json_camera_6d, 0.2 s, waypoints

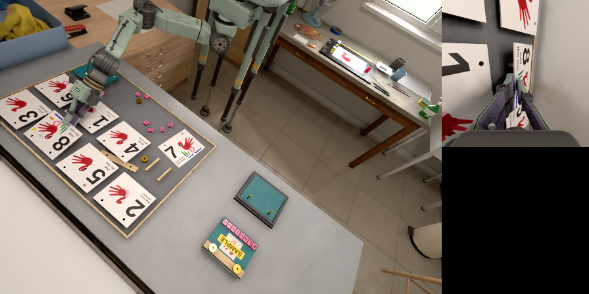R -546 -96 781, -59 80 9, -17 -2 -99, 5. Base. Camera 1554, 26 -54 -80
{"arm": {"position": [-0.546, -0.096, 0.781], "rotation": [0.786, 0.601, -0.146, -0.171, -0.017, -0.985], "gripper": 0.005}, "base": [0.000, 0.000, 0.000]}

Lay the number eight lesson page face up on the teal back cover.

{"arm": {"position": [-0.528, -0.120, 0.743], "rotation": [0.787, 0.599, -0.150, -0.159, -0.038, -0.987], "gripper": 0.000}, "base": [0.000, 0.000, 0.000]}
